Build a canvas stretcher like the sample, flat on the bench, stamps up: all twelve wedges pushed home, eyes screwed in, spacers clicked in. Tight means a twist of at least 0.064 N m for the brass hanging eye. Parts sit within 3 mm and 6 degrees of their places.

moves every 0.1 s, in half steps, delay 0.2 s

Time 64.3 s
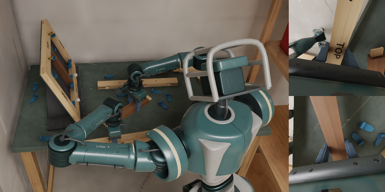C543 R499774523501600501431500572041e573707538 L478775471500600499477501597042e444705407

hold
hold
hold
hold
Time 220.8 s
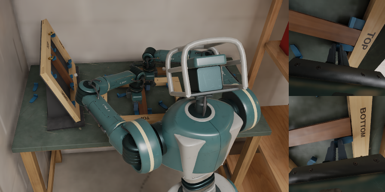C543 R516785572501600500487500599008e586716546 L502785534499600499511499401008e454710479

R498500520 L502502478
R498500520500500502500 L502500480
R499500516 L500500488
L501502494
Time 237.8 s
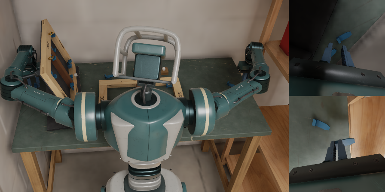C543 R646775581501600499598500519008e630713507 L373775559500600499411499454026e381710484

hold
hold
hold
R475500503 L500510500500478500500
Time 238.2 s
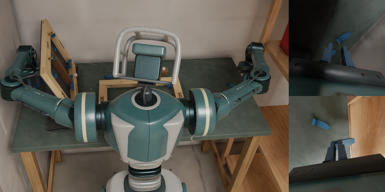C543 R646775580501600499598500519008e630713507 L373775558499600499411499454026e381710484

R446500508500502500500 L500522500500454500500
R416498510500504500500 L498532498500430500500
R400500511500504500500 L498538498500416498500
R392500511500504500500 L498536498500426498500
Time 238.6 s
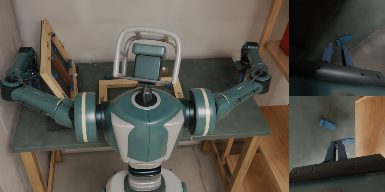C543 R638775581501600499598499518008e630713506 L373778558499600499425499434026e381710484

R391500513500504502500 L498524498500448500500
R391500513500504502500 L500512500500474500500
R392500511500504502500 L500504500500492500500
R394500512500504500500e471488533
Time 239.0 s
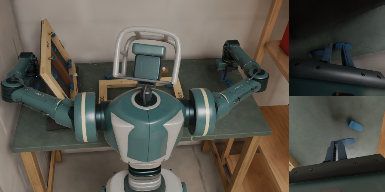C543 R617775583501600500599499515008e629713509 L373784558500600499462499407026e381713485

R391500513500504500500
R389498513500504500500
R391500513500504502500
R393500514500504502500
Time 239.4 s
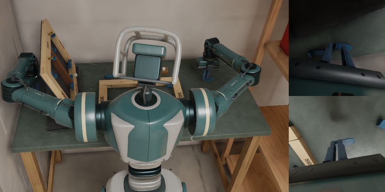C543 R590775586501600500599499512008e622711516 L373785558500600499466499406026e381713485

R391500513500504500500
R392500511500504500500
R390500511500504500500
R391500513500504500500
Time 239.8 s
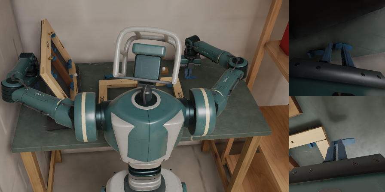C543 R566775589501600500600499509008e611711526 L373785558500600499466499406026e381713485

R395500514502504500500
R415500510502504500500
R440500507
R469500504
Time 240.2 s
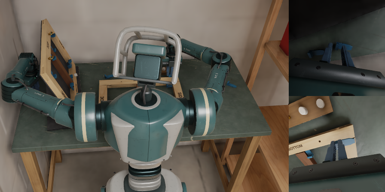C543 R545775591501600500600499506008e595711535 L373785558500600499466499406026e381713485

hold
hold
hold
hold
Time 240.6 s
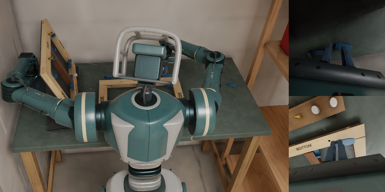C543 R537775592501600500600499505008e588712537 L373785558500600499466499406026e381713485

hold
R500500498
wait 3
L500510500
L500518500
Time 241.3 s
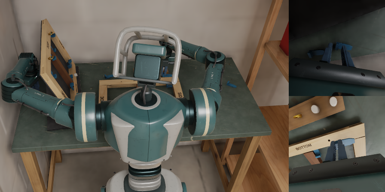C543 R537775592501600500600499505008e589712537 L373785558500600499466499406026e381713485

L500522500
L500520500500500500474
L500512500
hold
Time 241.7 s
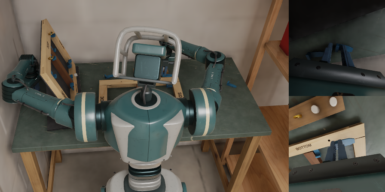C543 R537775592501600500600499505008e589712537 L373788558500600499466499406026e382714485

hold
R500500500
hold
L500498500500502500500
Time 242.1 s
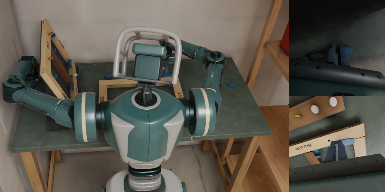C543 R537775592501600500600499505008e589712537 L373789558500600499466499406009e382714485

L500476500502512500500
L500452502502528500500
L500444502500562500500e499480496
L500450502498590500500e502480502
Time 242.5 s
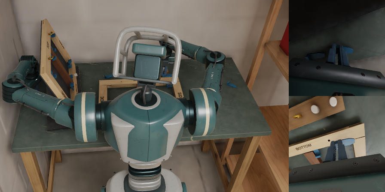C543 R537775592501600500600499505008e589712537 L373787558500600499462499408008e381714485

Re498496502 L501462504498584502500
L501472504500562502500
L500484502500534500500
hold
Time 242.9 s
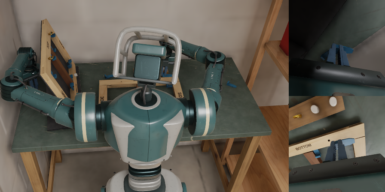C543 R537775592501600500600499505008e589711537 L373776559499600499419499441008e381710484

hold
L500502500500500500500
hold
B499500500
